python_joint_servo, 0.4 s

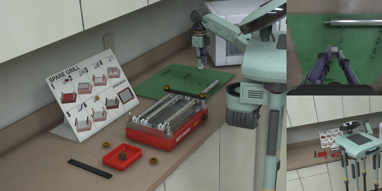R joints 97 110 -77 68 -76 108 -10, 514 -510 125, 0 -1 -100, 25 97 -1, 17. Torso joints 615. Base. Camera 32 1466 894, 35 -84 -42, -93 -35 -7
arm.servo_j([1.694, 1.916, -1.352, 1.195, -1.327, 1.889, -0.167])
arm.gripper.move(0.017)
torso.move(0.615)
base.move(0.000, 0.000, 0.000)

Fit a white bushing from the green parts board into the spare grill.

arm.servo_j([1.775, 1.956, -1.243, 1.521, -1.179, 1.897, 0.131])
arm.gripper.move(0.000)
